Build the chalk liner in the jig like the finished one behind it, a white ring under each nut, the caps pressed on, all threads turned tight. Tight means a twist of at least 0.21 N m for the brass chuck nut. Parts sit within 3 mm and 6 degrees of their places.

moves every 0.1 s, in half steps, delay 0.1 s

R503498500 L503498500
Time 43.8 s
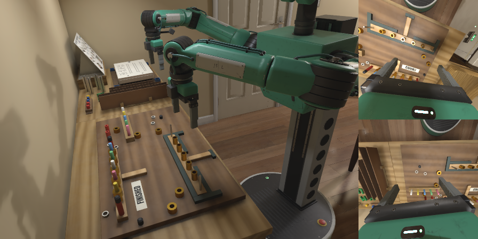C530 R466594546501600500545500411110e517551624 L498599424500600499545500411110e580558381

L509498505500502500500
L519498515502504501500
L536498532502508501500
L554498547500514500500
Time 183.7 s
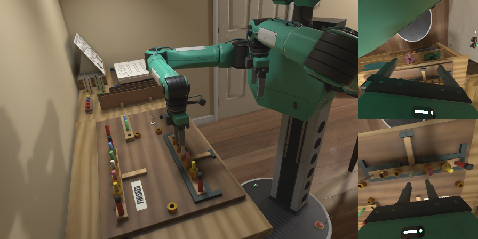C530 R491634439500600500534500406038e469580529 L567599471500600500494500400110e581543379

R485516382502486501500
R486530385499486502500
R488542389497486500500
R487550393499486502500
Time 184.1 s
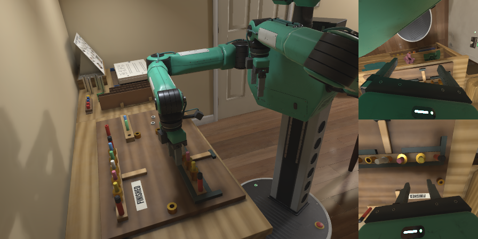C530 R487637414501600501544500410046e475582506 L567599470500600500494500400110e581543379

R487560402499488502500
R489572416499490502500
R491568441499492502500
R496552471
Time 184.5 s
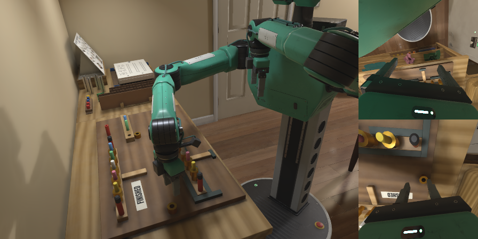C530 R484650392501600501552500415046e485588485 L567599470500600500494500400110e581543379

R499530492497498503500
hold
R500502503
hold
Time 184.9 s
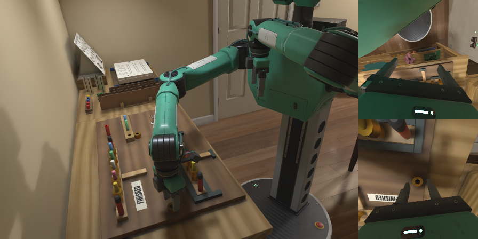C530 R483657388500600500554500416046e488592481 L568599470500600500494500400110e581543379

hold
hold
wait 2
R500498503
hold
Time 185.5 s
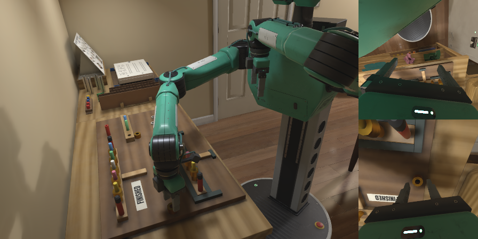C530 R483658388499600500554500416046e488592481 L568599470500600500494500400110e581543379

hold
hold
R502510504
R502522504
R500526503
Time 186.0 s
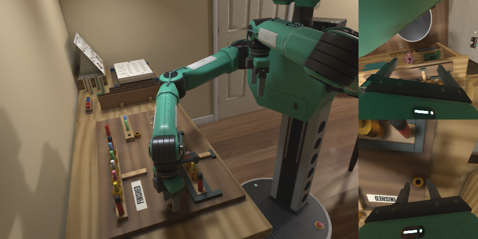C530 R483659389499600500554500416046e488593481 L568599470500600500494500400110e581543379

R500524503498502499500
R502516501
R502508501500502500474
hold
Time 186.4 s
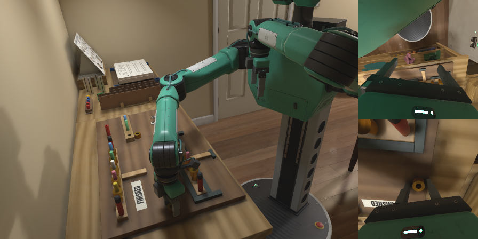C530 R483664389500600500553500415045e488596482 L567599470500600500494500400110e581543379

hold
hold
R502494504500498500500
R505474519500492500500
R508450540500486500500
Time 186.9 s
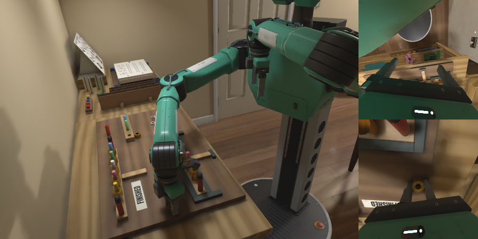C530 R483664389500600500553500415030e488596482 L567599470500600500494500400110e581543379

R514430571500472500500
R519422596500458500500
R519420609500440500500e449454597
R520424615503428500500
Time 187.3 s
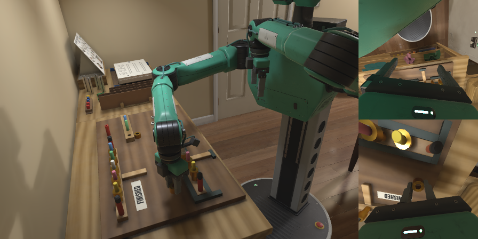C530 R485651403499600499569500428030e479589496 L568599470500600500494500400110e581543379

R523430617503422500500
R525436618503424500500
R523444617503434500500
R521458607503448500500
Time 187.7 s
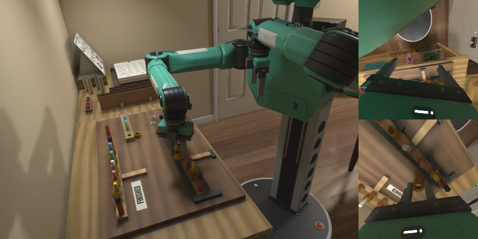C530 R490636427500600499597500475030e471580519 L567599470500600500494500400110e581543379

R516480578503464500500
R510502547503478500500
R505508519501490498500
hold
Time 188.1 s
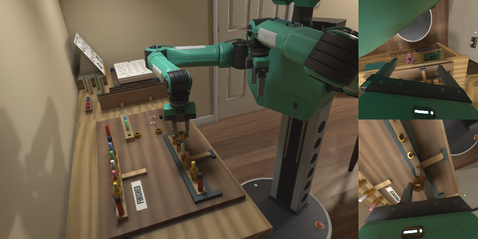C530 R493631445500600500600500504030e469579534 L567599470500600500494500400110e581543379

R503498500
hold
hold
hold
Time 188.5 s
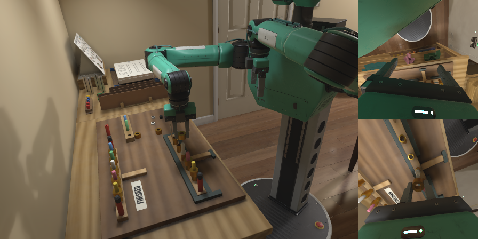C530 R493632445500600500600500505030e469579535 L567599470500600500494500400110e581543379

R504498498
hold
hold
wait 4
R501512506502498501500
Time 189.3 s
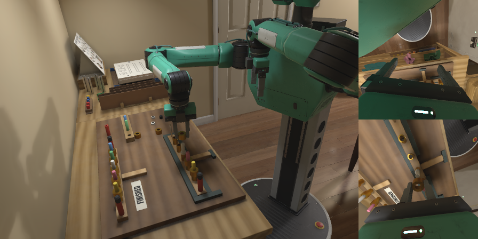C530 R494632445500600500600500505030e469579535 L567599470500600500494500400110e581543379

R501526511
R502536510500496500500
R503536505
R503532503499498502500
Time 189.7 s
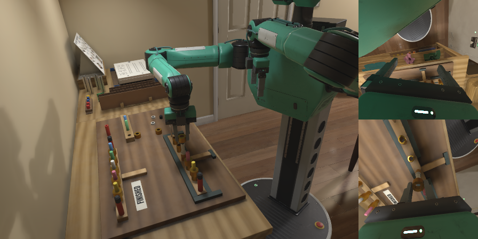C530 R493637447500600500600500507030e469582536 L567599470500600500494500400110e581543379

R503524500499496502500e500508500
R503520500500496500500e500502497
R503518500e501510496
R503520500500498500500e500512497
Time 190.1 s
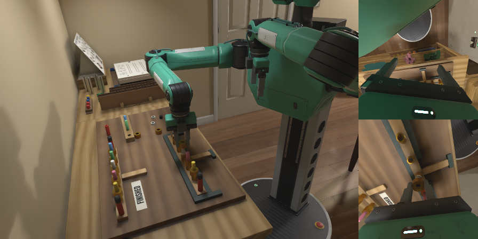C530 R493644447500600500600500509030e469584536 L567599470500600500494500400110e581543379

R503524500500496500500
R503522500
R503518500
R503514500
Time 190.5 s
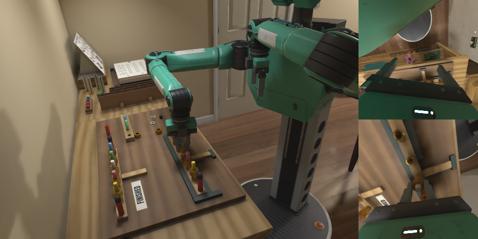C530 R494649447500600500599500511030e469586536 L567599470500600500494500400110e581544379

R503512500
R503510500
R503506500
R503502500
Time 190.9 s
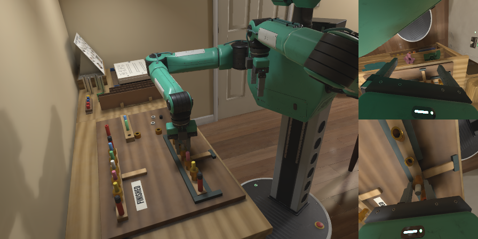C530 R494652447500600500599500511031e469588536 L567599470500600500494500400110e581544379

R501500498
hold
hold
R501500498500550500500
R501500498500600500500
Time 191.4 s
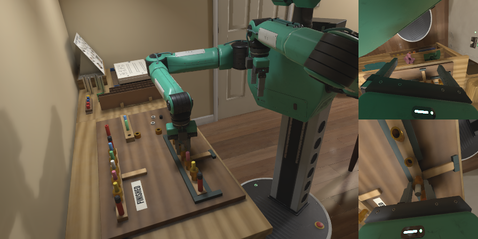C530 R494652447500600500599500511030e469588536 L567599470500600500494500400110e581544379

R501500498499620502500
R501500498499620502500
R501500498498620499500
R501500498497622500500e501504498
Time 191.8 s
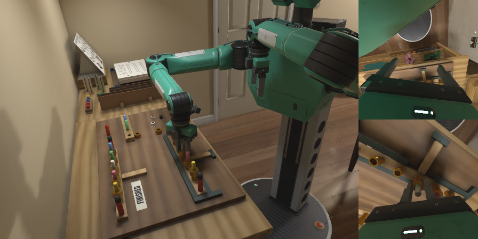C530 R493652447500600500577500436030e469590536 L567599470500600500494500400110e581544379

R501500498499622502500
R501500498497622500500
R501500498497622500500
R501500498497622500500
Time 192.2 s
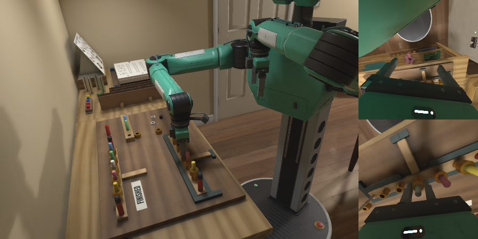C530 R493652447500600501498501400030e469591536 L567599470500600500494500400110e581543379

R503500497497622500500e500504500
R503500497497622500500
R503500497497620500500
R503500497496620502500
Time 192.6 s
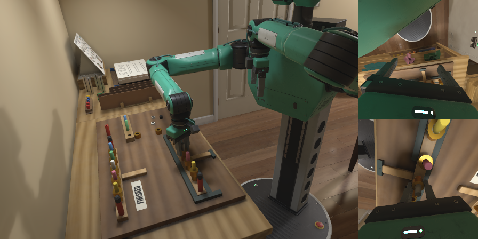C530 R493653448501600501420501440030e469592536 L567599470500600500494500400110e581544379

R503500497497622503500
R503498497497622503500
R503498497497622503500
R501498496499622502500e500504500
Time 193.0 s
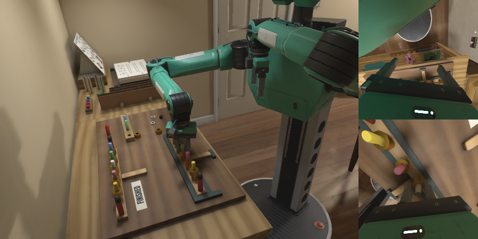C530 R494653448501600501403501525030e469595537 L567599470500600500494500400110e581543379

R501498496499622502500
R501498496499622502500
R501498496499620502500
R501498496499620502500
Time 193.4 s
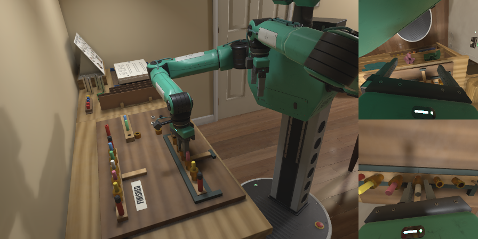C530 R494653447501600500459500591030e470597537 L567599470500600500494500400110e581543379

R500498497499622502500
R500498497499622502500e501508498
R500498497499622502500
R500498497499614502500
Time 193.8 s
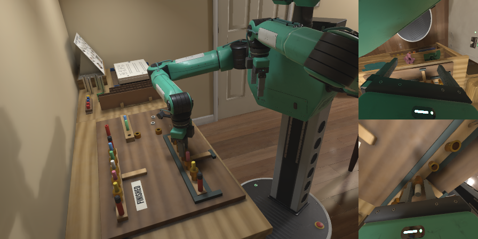C530 R494653447501600500546499589030e470599537 L567599470500600500494500400110e581543379

R500498497499574502500
R501498498499530502500
hold
hold
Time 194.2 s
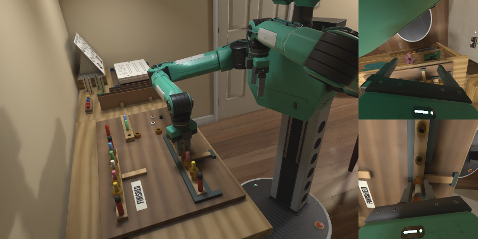C530 R494653447501600500586499552030e470601537 L567599470500600500494500400110e581543379

R501498498499502502510
R501498498499502502508
R501498498500492500500
R502498501502450501500
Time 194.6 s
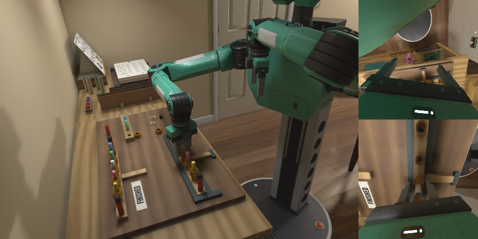C530 R494653447500600500586500550038e470601537 L567599470500600500494500400110e581543379

R502498501500406503500
R503498500500384500500e497486500
R503498500500380500500
R503498500502380501500
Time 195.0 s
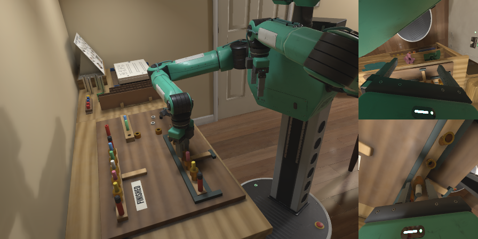C530 R494653447500600500544500590038e470599537 L567599470500600500494500400110e581543379

R503498500502380501500
R503498500500380500500
R502498501500380500500e498486499
R502498501500380503500
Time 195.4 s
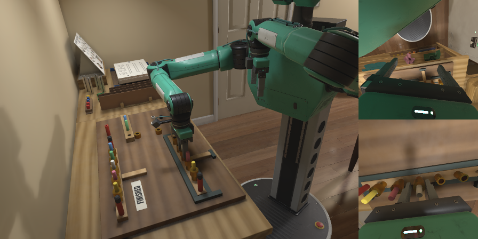C530 R494653447500600500457500590038e470597536 L567599470500600500494500400110e581543379

R503496500499380502500
R504498501502380501500
R503498500502380501500
R503498500502380501500e498488499
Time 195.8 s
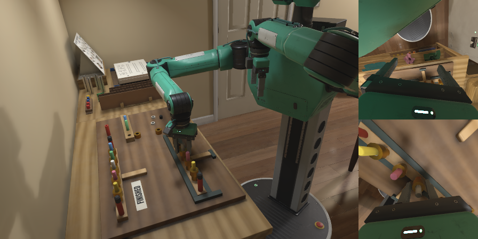C530 R494653447500600500402500522038e469595537 L567599470500600500494500400110e581543379

R503498500500382500500
R503498500500382500500
R502498501502380501500
R502498501502380501500
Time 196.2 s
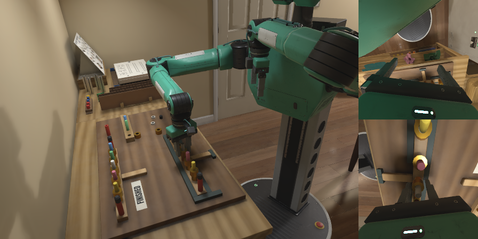C530 R494653447500600500422500438038e469593537 L567599470500600500494500400110e581543379

R503498500502384501500
R503498500502410501500e499488494
R503498500500440500482
R503498500500468500500
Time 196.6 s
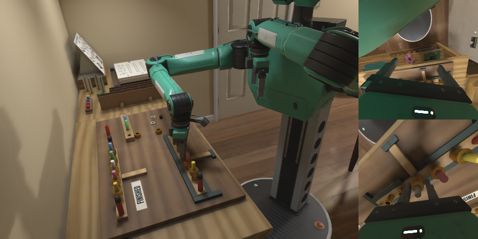C530 R493653447500600500491500400038e469591536 L567599470500600500494500400110e581543379

hold
hold
R501498498500510500500
R501498498500550500500
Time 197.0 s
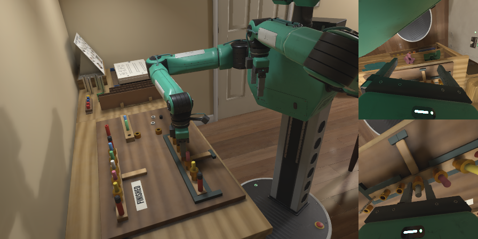C530 R493653447500600500506500400030e469591537 L567599470500600500494500400110e581543379

R503498497500596500500
R503498497498618499500
R503498497497622500500
R503498497497622500500
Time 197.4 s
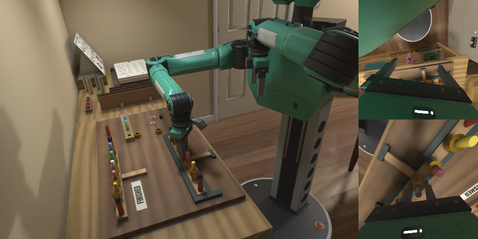C530 R493653447500600500450500413030e469592537 L567599470500600500494500400110e581543379

R503498497497622500500e500504500
R503498497497622500500
R503498497497622500500
R501498496497622500500
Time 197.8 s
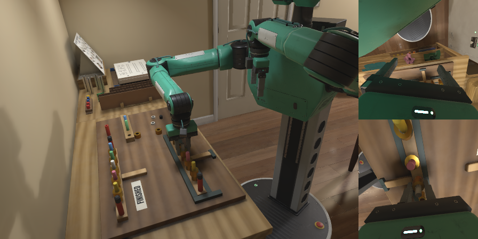C530 R494653447500600501401500485030e469593536 L567599470500600500494500400110e581543379

R501498496497622500500
R501498496496624502500
R501498496496624502500e500504503
R500498497497622500500
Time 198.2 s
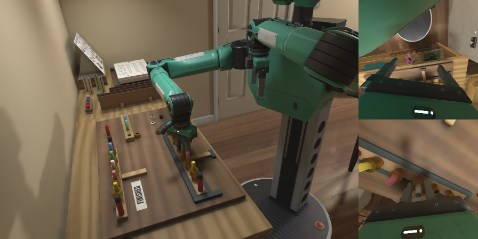C530 R494653447500600501427500568030e470596536 L567599470500600500494500400110e581543379

R500498497497622500500
R500498497499624502500
R500498497499624502500
R500498497496622502500
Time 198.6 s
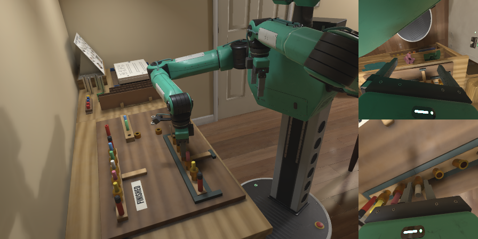C530 R494653447501600501508499600030e470598537 L567599470500600500494500400110e581543379

R500498497497618503500
R500498497499596502500e501508498
R500498497499568502500
R501498498499538502500
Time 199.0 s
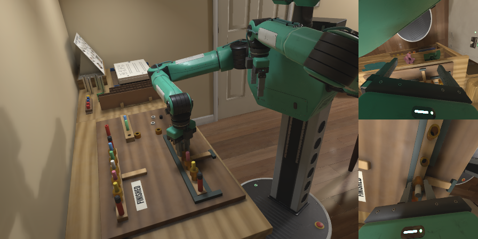C530 R494653447501600501578499563030e470601537 L567599470500600500494500400110e581543379

hold
hold
hold
R501498498499502502510
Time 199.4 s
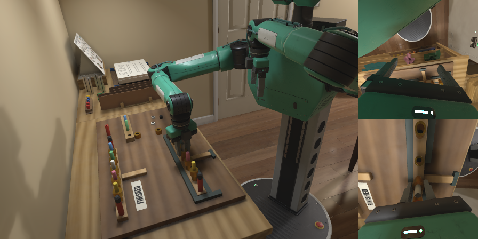C530 R494653447501600501587499550030e470601537 L567599470500600500494500400110e581543379

R501498498499502502508
hold
R502498501499500502500
R502498501499474502500
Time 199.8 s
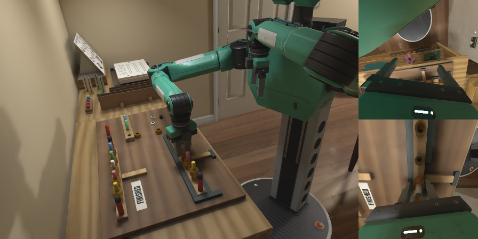C530 R494653447500600500587499549038e470601537 L567599470500600500494500400110e581543379

R503498500500426500500
R503498500502392501500
R503498500502382501500e497482497
R503498500500380500500
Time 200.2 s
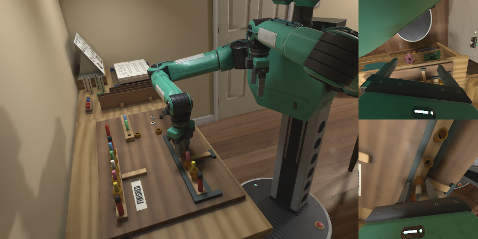C530 R493653447500600500555500583038e470600537 L567599470500600500494500400110e581543379

R503496500500380500500
R503498500502380501500
R503498500502380501500
R503498500500380500500
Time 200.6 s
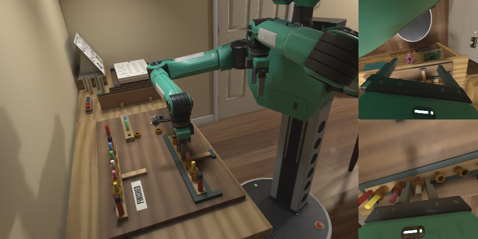C530 R493653447500600500469500595038e470597537 L567599470500600500494500400110e581543379

R503498500500380500500e498488499
R503498500499380502500
R503498500502380501500
R502498501502382501500
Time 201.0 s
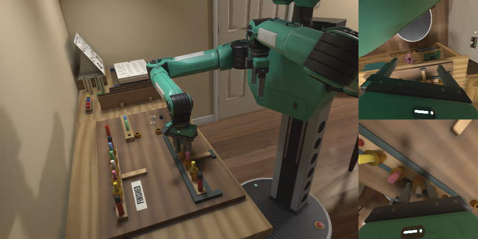C530 R494653447500600500406500535038e469595537 L567599470500600500494500400110e581543379

R503498500500382500500
R503498500500380500500e498486499
R503498500502380501500
R503496500502380501500
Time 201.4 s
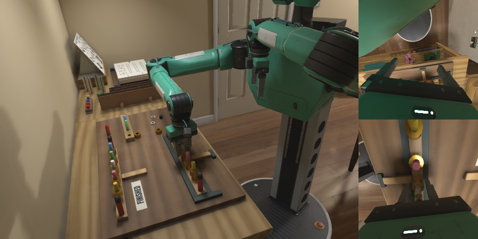C530 R493653447500600500414500449038e469593537 L567599470500600500494500400110e581543379

R503498500502380501500
R502498501500380500500
R502498501500380500500
R503498500502392501500
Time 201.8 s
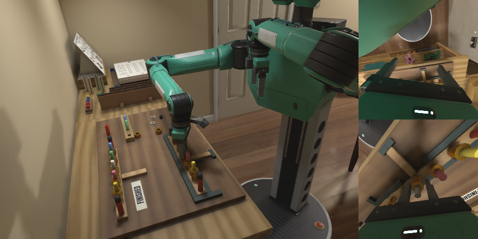C530 R493653447500600500487500401038e469592537 L567599470500600500494500400110e581543379

R503498500502412501500e499488494
R503498500500440500482
R503498500500474500500
hold
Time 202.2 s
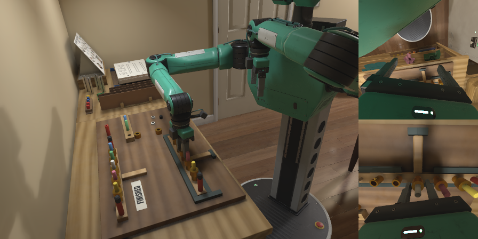C530 R493653447500600500550500414037e469590537 L567599470500600500494500400110e581543379

R504498498500500500500
R503498500500526500500
R503498500500574500500
R503498500500608500500
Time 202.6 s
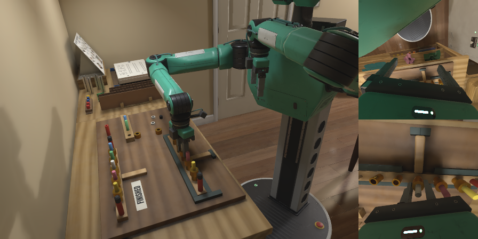C530 R493653447500600500546500411030e469590537 L567599470500600500494500400110e581543379

R504498498498620499500
R504498498498620499500
R504498498498620499500
R503498497497620500500e500502500
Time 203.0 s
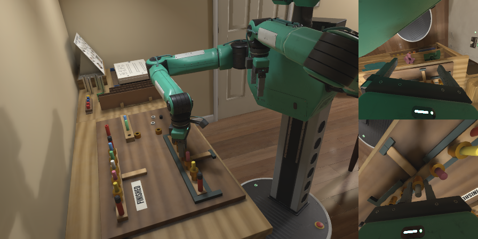C530 R493653447500600501464501407030e469592536 L567599470500600500494500400110e581543379

R504498495497620500500
R504498495497620500500
R504498495497620500500
R502498494496620502500
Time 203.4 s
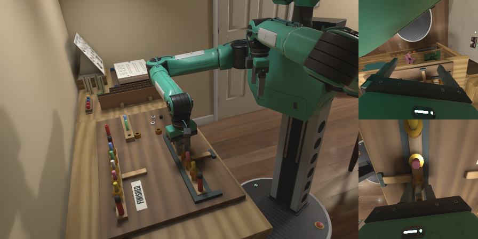C530 R494653448500600501405501470030e469593536 L567599470500600500494500400110e581543379

R501498496496620502500
R501498496496620502500e501506498
R499498494497620503500
R499498494497620503500
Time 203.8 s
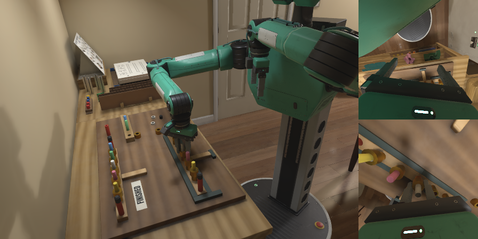C530 R494653448501600501417500556030e470596537 L567599470500600500494500400110e581543379

R498498496497620503500
R498498496499620502500
R498498496499620502500
R498498496499620502500e501508498
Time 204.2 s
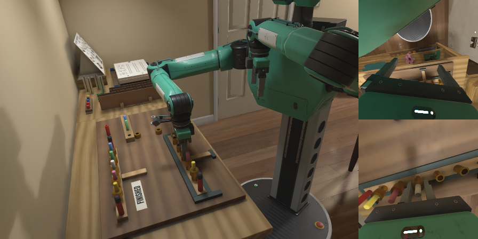C530 R494653447501600501492499600030e470598537 L567599470500600500494500400110e581543379

R498498499499620502500
R498498499499610502500
R498498499499590502500
R498498499499562502500
